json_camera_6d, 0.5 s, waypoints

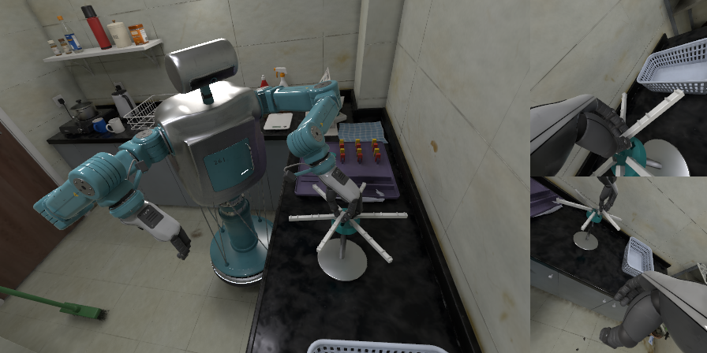R -221 159 579, -8 67 74, 89 38 -25, 52, tips 15 14 124, 21 80 125, 4 80 125. L 200 100 641, 14 77 62, -81 -27 51, 5, tips 15 -36 124, 24 -56 126, 7 -57 125. Base. Camera 766, -14 -77 -62
{"right": {"position": [-0.221, 0.159, 0.579], "rotation": [0.451, -0.638, 0.624, 0.890, 0.380, -0.253], "gripper": 0.052, "thumb": [0.015, 0.014, 0.124], "index": [0.021, 0.080, 0.125], "middle": [0.004, 0.080, 0.125]}, "left": {"position": [0.200, 0.100, 0.641], "rotation": [-0.564, 0.580, -0.588, -0.814, -0.270, 0.514], "gripper": 0.005, "thumb": [0.015, -0.036, 0.124], "index": [0.024, -0.056, 0.126], "middle": [0.007, -0.057, 0.125]}, "base": [0.000, 0.000, 0.000]}

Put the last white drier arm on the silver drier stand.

{"right": {"position": [-0.221, 0.159, 0.579], "rotation": [0.451, -0.639, 0.624, 0.890, 0.380, -0.253], "gripper": 0.052, "thumb": [0.015, 0.014, 0.124], "index": [0.021, 0.080, 0.125], "middle": [0.004, 0.080, 0.125]}, "left": {"position": [0.202, 0.104, 0.645], "rotation": [-0.541, 0.545, -0.640, -0.830, -0.226, 0.509], "gripper": 0.000, "thumb": [0.016, -0.048, 0.121], "index": [0.022, -0.049, 0.123], "middle": [0.006, -0.053, 0.123]}, "base": [0.000, 0.000, 0.000]}
